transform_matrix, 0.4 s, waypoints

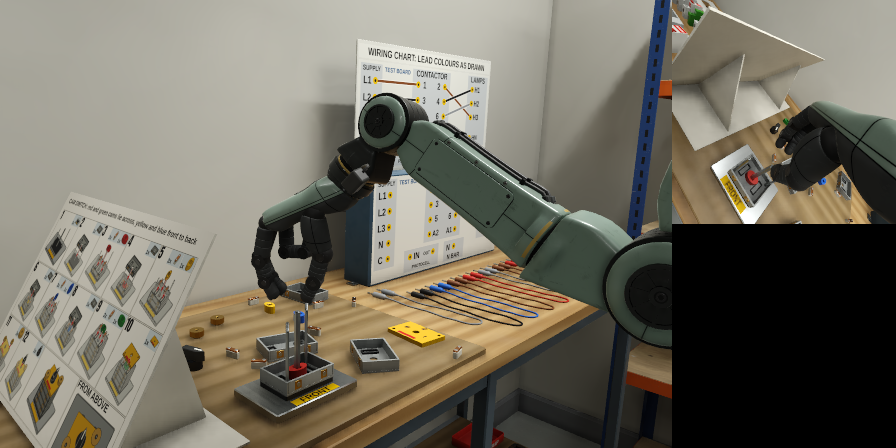R 526 289 169, 6 1 -100, 71 71 5, 28, tips 19 33 149, 31 80 150, 9 80 150, -13 48 79. Base. Camera -166 519 399, 90 -38 -19, -39 -92 2
matrix: -0.706 0.705 0.065 0.526 0.707 0.707 0.006 0.289 -0.041 0.050 -0.998 0.169; gripper: 0.028; thumb: 0.019 0.033 0.149; index: 0.031 0.080 0.150; middle: 0.009 0.080 0.150; ring: -0.013 0.048 0.079
base: 0.000 0.000 0.000

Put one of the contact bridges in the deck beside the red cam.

matrix: -0.854 0.520 -0.032 0.555 0.515 0.852 0.097 0.296 0.078 0.066 -0.995 0.173; gripper: 0.031; thumb: 0.019 0.031 0.148; index: 0.031 0.082 0.150; middle: 0.009 0.081 0.150
